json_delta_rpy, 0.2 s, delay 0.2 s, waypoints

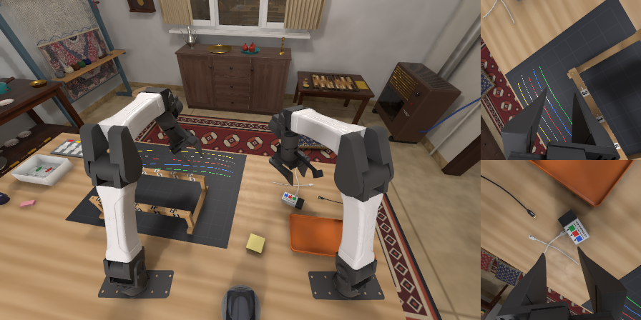R 372 -207 960, -1 -15 -99, -59 80 -12, 58. L 414 163 1012, -6 -37 -93, -60 75 -27, 48. Camera -79 0 1508, 71 0 -71, 1 -100 0

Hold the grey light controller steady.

{"right": {"position": {"x": -10.2, "y": 30.0, "z": -30.0}, "rotation": {"roll": -3.9, "pitch": 1.9, "yaw": 16.8}}, "left": {"position": {"x": 10.4, "y": -69.9, "z": 0.0}, "rotation": {"roll": -5.2, "pitch": 13.9, "yaw": 14.2}}}
